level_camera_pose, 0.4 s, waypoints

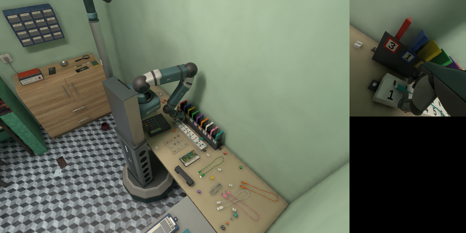R 61 1204 1073, 0 100 0, 94 0 34, 13, tips 17 28 107, 17 67 108, 7 43 74. Base. Camera 1249, 1 73 69, 100 -1 0
R515801518500600500594500534013t500500500i500500500m500500500 B500500500

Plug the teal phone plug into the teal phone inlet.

R514805519500600500594500535012
